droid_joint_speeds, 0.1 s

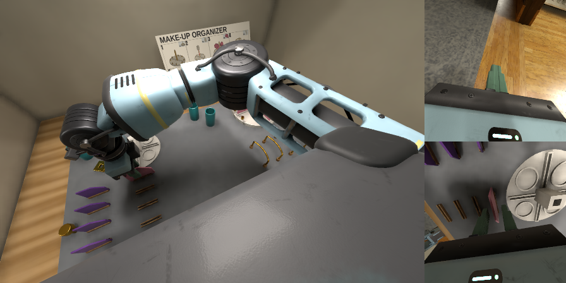R joints 119 -6 -101 80 -87 79 -4, 444 115 868, 0 0 -100, 100 0 0, 28. L joints 30 18 -114 39 -85 45 -155, -161 267 388, -82 0 -57, 0 100 0, 0. Torso joints 397. Base. Head -25 56. Camera 182 -30 1289, 51 -24 -83, -42 -91 0

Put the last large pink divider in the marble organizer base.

[0.00, 0.00, 0.00, 0.00, 0.00, 0.00, 0.00, 0.75, 0.00, 0.00, 0.00, 0.00, 0.00, 0.00, 0.00, 1.00, 0.000, 0.000, 0.000, 0.00, 0.00, 0.00]
